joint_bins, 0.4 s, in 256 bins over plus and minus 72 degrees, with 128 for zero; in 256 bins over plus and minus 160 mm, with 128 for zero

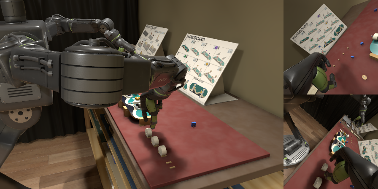R joints 103 67 -113 111 124 -58 -63, 383 -222 69, -1 0 -100, -5 100 0, 22, tips 15 21 124, 15 73 125, 7 43 74, -10 41 66, -22 39 60. L joints 107 76 -105 115 81 -55 23, 470 304 131, 0 0 -100, -94 34 0, 13, tips 18 -27 106, 18 -67 108, 6 -44 74, -10 -40 66, -21 -39 59. Torso joints 401. Base. Camera 136 -851 425, 31 88 -36, 94 -34 -1

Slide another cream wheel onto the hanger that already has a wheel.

125 127 122 129 124 139 131 55 128 129 128 128 127 128 128 128 128 128 128 128 128 128 128 128 128 128 128 128 128 128 36 128 128 128 128 128 128 128 128 128 128 128 128 128 128 128 128 128 128 128
